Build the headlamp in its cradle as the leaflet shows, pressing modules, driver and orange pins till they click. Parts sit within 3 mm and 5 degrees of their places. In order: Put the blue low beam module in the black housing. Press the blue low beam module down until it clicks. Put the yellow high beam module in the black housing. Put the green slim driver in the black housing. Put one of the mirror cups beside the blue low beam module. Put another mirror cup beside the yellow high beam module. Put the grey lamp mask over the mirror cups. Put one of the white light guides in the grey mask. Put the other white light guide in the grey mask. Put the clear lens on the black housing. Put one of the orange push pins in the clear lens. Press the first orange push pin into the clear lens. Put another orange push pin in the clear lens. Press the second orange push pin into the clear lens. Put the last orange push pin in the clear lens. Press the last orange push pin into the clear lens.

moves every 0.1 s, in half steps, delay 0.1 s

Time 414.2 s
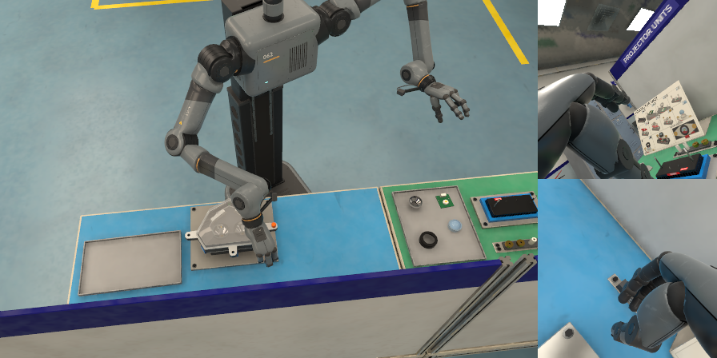C556 R494840406500600500538499408024t517527624i525568625m506567625r487540567e425803494 L655805527546561436464579550096t517511623i529397625m506395625r487460566e611728624

R490524406497522500500
R493528412497520500500
R492534420496518498500
R494538443497514500500
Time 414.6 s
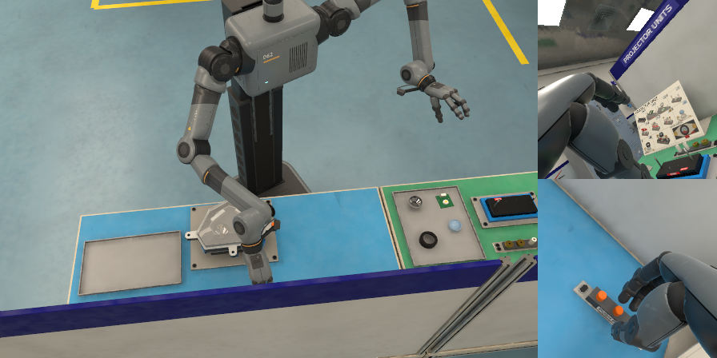C556 R492846387501600498523498403024t517527624i525568625m506567625r487540567e437801485 L655805527546561436464579550096t517511623i529397625m506395625r487460566e611728624

R497538473
R499530493
R500514500497500500500
hold
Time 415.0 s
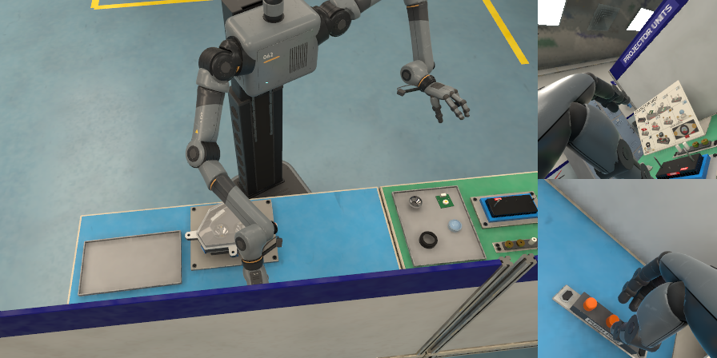C556 R491852381501600498519498402024t517527624i525568625m506567625r487540567e441801484 L655805527546561436464579550096t517511623i529397625m506395625r487460566e611728624

hold
hold
R500514500
R500528500
